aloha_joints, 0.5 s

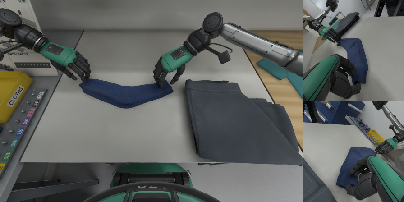R joints 80 44 -74 95 115 -72 -68, 463 -62 836, -5 12 -99, -34 93 13, 30, tips 15 24 124, 21 70 125, 4 69 125, -12 70 122, -28 72 109. L joints 86 65 -82 82 129 -82 -91, 488 289 836, -4 -12 -99, 20 97 -12, 30, tips 15 -25 124, 21 -69 125, 4 -70 125, -12 -70 122, -28 -72 109. Torso joints 183. Base. Head 0 48. Camera 162 0 1210, 51 0 -86, 0 -100 0
[1.502, 1.143, -1.428, 1.436, 2.246, -1.438, -1.585, 0.31, 0.015, -0.025, 0.124, 0.021, -0.069, 0.125, 0.004, -0.070, 0.125, -0.012, -0.070, 0.122, -0.028, -0.072, 0.109, 1.391, 0.769, -1.296, 1.654, 2.009, -1.255, -1.183, 0.31, 0.015, 0.024, 0.124, 0.021, 0.070, 0.125, 0.004, 0.069, 0.125, -0.012, 0.070, 0.122, -0.028, 0.072, 0.109, 0.183, 0.000, 0.000, 0.000, -0.001, 0.837]

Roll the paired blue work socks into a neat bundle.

[1.479, 1.137, -1.430, 1.431, 2.241, -1.418, -1.599, 0.32, 0.015, -0.024, 0.124, 0.021, -0.069, 0.125, 0.004, -0.070, 0.125, -0.013, -0.071, 0.122, -0.028, -0.073, 0.109, 1.368, 0.775, -1.299, 1.640, 2.002, -1.249, -1.212, 0.31, 0.016, 0.024, 0.124, 0.021, 0.070, 0.125, 0.004, 0.069, 0.125, -0.012, 0.070, 0.122, -0.028, 0.073, 0.109, 0.183, 0.000, 0.000, 0.000, 0.000, 0.838]
